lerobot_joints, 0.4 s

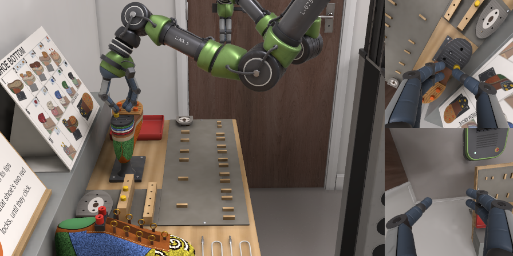R joints 41 -5 132 -30 -98 -142, 305 -491 242, 0 0 -100, 3 100 0, 65, tips 0 -41 145, 12 41 147, -12 40 147. L joints -24 24 87 -30 -86 -131, 616 42 206, -2 -2 -100, 87 49 -3, 13, tips 0 15 144, 12 -15 147, -12 -15 147. Torso joints 780. Base. Camera 424 1307 710, 0 -91 -41, -100 1 -1
{"right_j1.pos": 41.4, "right_j2.pos": -5.0, "right_j3.pos": 131.9, "right_j4.pos": -29.7, "right_j5.pos": -97.6, "right_j6.pos": -141.7, "right_grip.pos": 51, "right_thumb_x.pos": 0.0, "right_thumb_y.pos": -41.3, "right_thumb_z.pos": 145.3, "right_index_x.pos": 11.5, "right_index_y.pos": 40.7, "right_index_z.pos": 146.8, "right_middle_x.pos": -11.5, "right_middle_y.pos": 40.5, "right_middle_z.pos": 147.0, "left_j1.pos": -23.6, "left_j2.pos": 24.5, "left_j3.pos": 86.7, "left_j4.pos": -29.7, "left_j5.pos": -86.1, "left_j6.pos": -131.3, "left_grip.pos": 10, "left_thumb_x.pos": 0.0, "left_thumb_y.pos": 14.8, "left_thumb_z.pos": 144.2, "left_index_x.pos": 11.5, "left_index_y.pos": -15.4, "left_index_z.pos": 147.0, "left_middle_x.pos": -11.5, "left_middle_y.pos": -15.1, "left_middle_z.pos": 146.7, "t1.pos": 780.1, "forward.pos": 0.0, "left.pos": 0.0, "turn_left.pos": 0.0}

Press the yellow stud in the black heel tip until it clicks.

{"right_j1.pos": 41.5, "right_j2.pos": -5.1, "right_j3.pos": 132.2, "right_j4.pos": -29.6, "right_j5.pos": -97.7, "right_j6.pos": -141.8, "right_grip.pos": 51, "right_thumb_x.pos": 0.0, "right_thumb_y.pos": -41.4, "right_thumb_z.pos": 145.3, "right_index_x.pos": 11.5, "right_index_y.pos": 40.0, "right_index_z.pos": 146.5, "right_middle_x.pos": -11.5, "right_middle_y.pos": 40.8, "right_middle_z.pos": 147.0, "left_j1.pos": -22.0, "left_j2.pos": 26.1, "left_j3.pos": 85.1, "left_j4.pos": -28.6, "left_j5.pos": -85.9, "left_j6.pos": -132.7, "left_grip.pos": 13, "left_thumb_x.pos": 0.0, "left_thumb_y.pos": 18.9, "left_thumb_z.pos": 146.8, "left_index_x.pos": 11.5, "left_index_y.pos": -15.5, "left_index_z.pos": 147.0, "left_middle_x.pos": -11.5, "left_middle_y.pos": -14.9, "left_middle_z.pos": 146.8, "t1.pos": 779.8, "forward.pos": -0.1, "left.pos": 0.0, "turn_left.pos": 0.0}
